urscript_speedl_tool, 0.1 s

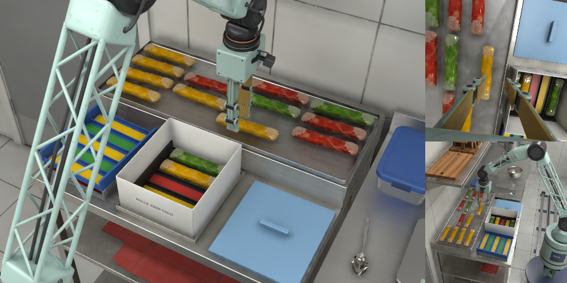R 70 1049 1199, 0 100 0, -47 0 -88, 54. Base. Camera 1209, 0 69 72, 100 0 0

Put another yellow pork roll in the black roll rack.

speedl(in_tool([0.037, -0.092, 0.022, 0.00, 0.00, 0.00]), a=5)
rq_move(177)
set_base([0.000, 0.000, 0.00])
